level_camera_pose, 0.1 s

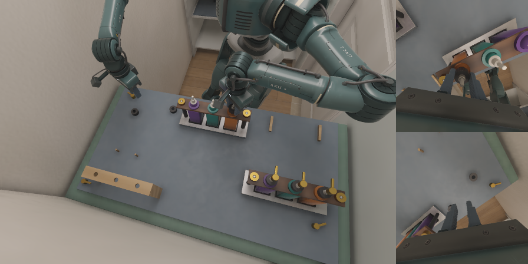R -297 602 434, 0 100 0, -74 0 67, 22. L 71 616 355, 0 100 0, -57 0 82, 32. Base. Camera 783, -8 91 40, 100 9 0
R426650359500600500426500567022 L518654339500600500443500582032 B500500500

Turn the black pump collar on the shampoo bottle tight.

L518654339500600500441500581042
